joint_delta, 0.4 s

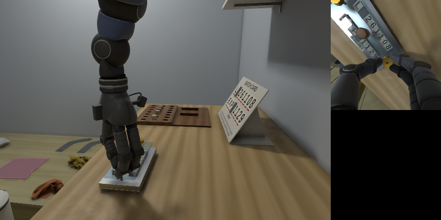R joints 75 123 -122 130 -48 -20 -145, 121 -654 863, 0 0 -100, -61 -79 0, 16, tips 0 -20 176, 15 18 178, -15 20 178. Torso joints 838. Base. Camera -298 -849 1122, 94 19 -27, 19 -98 -1

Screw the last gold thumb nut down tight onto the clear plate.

R530509495498471498952485t500509497i500494498m500492497 T499
